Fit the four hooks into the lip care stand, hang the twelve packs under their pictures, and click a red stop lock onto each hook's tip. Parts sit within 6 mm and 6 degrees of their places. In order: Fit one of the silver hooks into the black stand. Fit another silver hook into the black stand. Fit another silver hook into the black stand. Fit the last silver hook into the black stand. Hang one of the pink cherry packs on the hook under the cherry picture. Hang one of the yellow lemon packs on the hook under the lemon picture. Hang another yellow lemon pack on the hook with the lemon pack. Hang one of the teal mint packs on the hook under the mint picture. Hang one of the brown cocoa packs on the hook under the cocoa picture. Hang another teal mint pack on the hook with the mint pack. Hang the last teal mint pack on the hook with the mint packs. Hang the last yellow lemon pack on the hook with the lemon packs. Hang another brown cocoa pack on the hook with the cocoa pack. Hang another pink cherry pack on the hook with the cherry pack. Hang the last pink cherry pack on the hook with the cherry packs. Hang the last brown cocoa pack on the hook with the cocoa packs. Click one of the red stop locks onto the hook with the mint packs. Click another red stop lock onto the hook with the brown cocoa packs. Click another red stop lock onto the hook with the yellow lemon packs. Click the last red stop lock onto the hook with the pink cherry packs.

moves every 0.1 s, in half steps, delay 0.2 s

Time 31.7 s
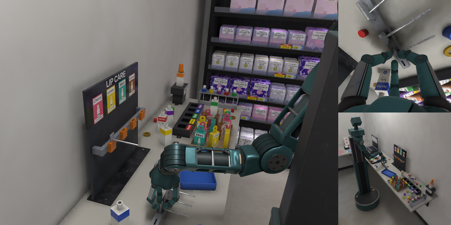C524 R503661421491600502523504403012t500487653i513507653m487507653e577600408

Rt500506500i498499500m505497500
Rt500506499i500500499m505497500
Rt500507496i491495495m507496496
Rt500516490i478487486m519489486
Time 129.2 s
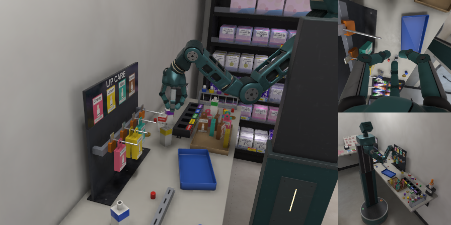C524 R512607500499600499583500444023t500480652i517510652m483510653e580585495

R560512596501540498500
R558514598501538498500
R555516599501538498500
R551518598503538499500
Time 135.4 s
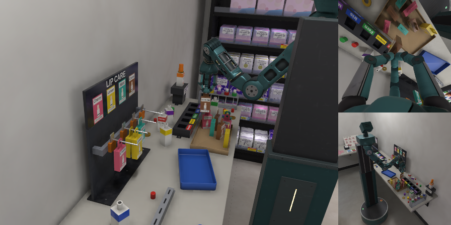C524 R553613575500600500496500400001t500490652i507504651m494503652e599594528

R470470434500464500500i495494496m507492495
R466478427498464499500i495494497m507492495
R464484422498462499500i495494497m506492495
R462490419500462500500i495494497m506492495
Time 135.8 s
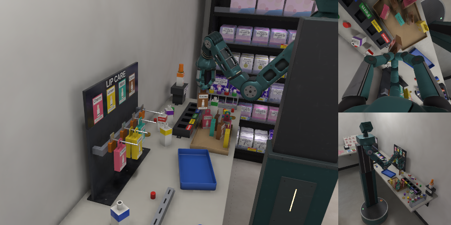C524 R547605562500600501521501402001t500490652i507504651m494503652e595593524

R461496417500462500500i495494496m506492495
R458502414498462499500i495494496m506492495
R458504412497460501500i496494496m506492495
R456508413499462502500i496494497m506492496
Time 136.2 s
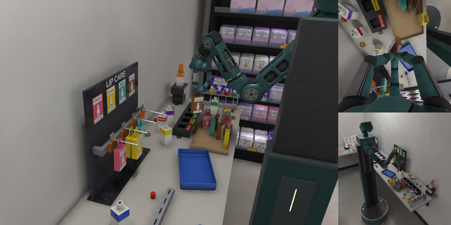C524 R538604542501600501551500414001t500490652i507504651m494503652e591593514

R457512415500462500500i496494497m506492496
R456516419498462499500i496494497m506492496
R457518424497462501500i496494497m506492495
R456520428499462502500i496494497m506491495
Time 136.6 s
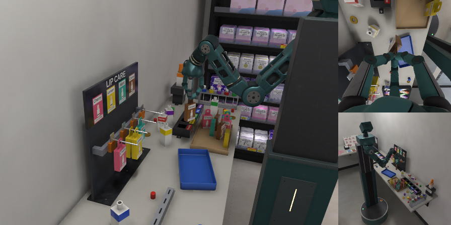C524 R529606526501600501571500429001t500490652i508504651m494503652e590593508

R456520434499464502500i496494497m506491495
R457522443499466502500i496493497m505492495
R459522451497470501500i496493497m505492496
R459522464498474499500i496493497m505491496
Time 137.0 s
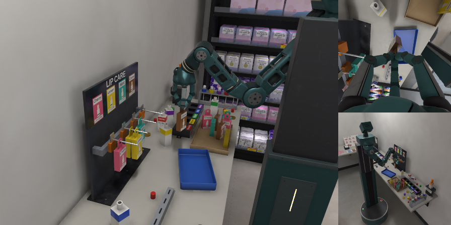C524 R518611509500600501589500454001t500490652i508504651m494503652e588591501

R459520477500480500500i497493497m505491496
R463514493499490502500t500511495i497493497m505491495
R465504504i497493497m505491495
R472500510i497493497m505491495
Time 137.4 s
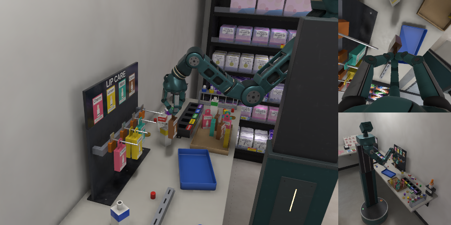C524 R511615504501600500594499467001t500490652i508504651m494504652e585589500

R481500507i497493497m505491495
R491498503t500511494i497493497m505491495
Ri497493497m505492496
Ri497493497m505492496
